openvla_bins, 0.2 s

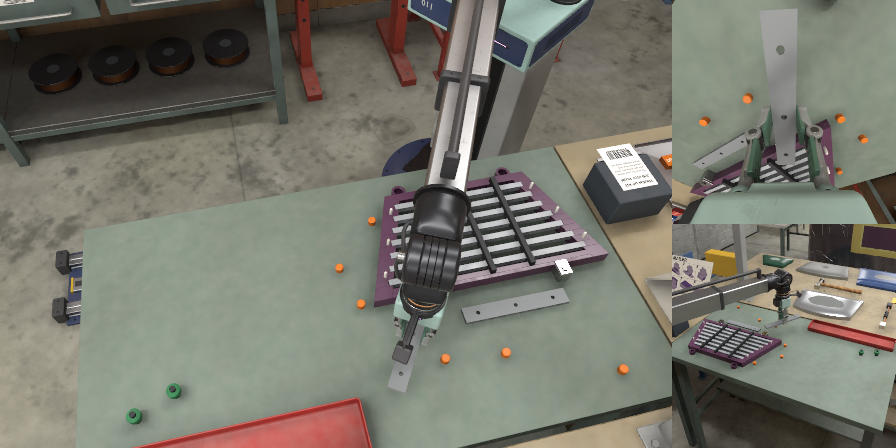R 131 182 949, 1 57 82, -94 -28 20, 29. Base. Camera 965, -1 -57 -82

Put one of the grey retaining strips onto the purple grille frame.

123 97 147 127 122 120 0 128 128 128
